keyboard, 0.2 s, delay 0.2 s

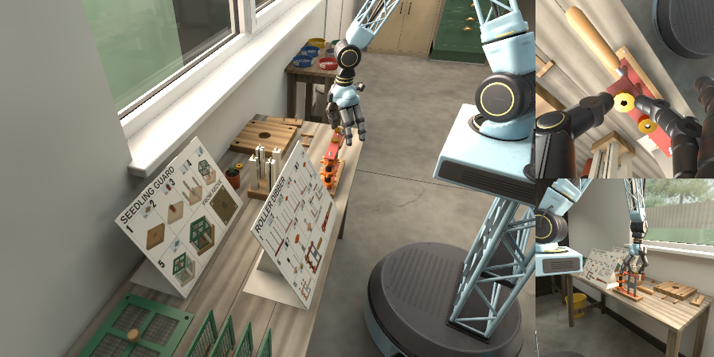R 251 683 1181, 0 100 0, 50 0 -87, 24, tips 0 -26 175, 30 95 176, 0 22 178, -30 95 176. Camera 877, -2 61 79, 100 3 0

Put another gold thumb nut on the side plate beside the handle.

> f2 e18 x15 thumb 0 -1 0 index 0 5 -2 middle 0 2 0 ring 0 5 -2
